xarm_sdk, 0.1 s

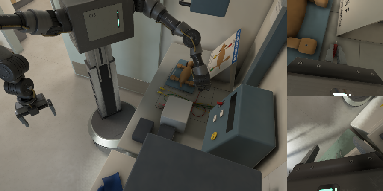R 419 -474 1129, 0 0 -100, 0 100 0, 110. L 478 523 851, -32 49 -81, 84 55 0, 11. Base. Camera 1100 -346 1873, -56 35 -75, 52 86 1
right.set_servo_cartesian([419.4, -473.9, 1128.9, 180.0, 0.0, 180.0])
right.set_gripper_position(850)
left.set_servo_cartesian([478.4, 522.6, 850.6, -180.0, -36.1, 123.2])
left.set_gripper_position(87)
base.move(0.0, 0.0, 0.0)

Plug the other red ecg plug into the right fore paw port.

right.set_servo_cartesian([419.4, -473.8, 1128.9, 180.0, 0.0, 180.0])
left.set_servo_cartesian([477.7, 522.6, 859.5, -179.7, -35.8, 123.1])
left.set_gripper_position(0)
base.move(0.1, 0.0, 0.0)
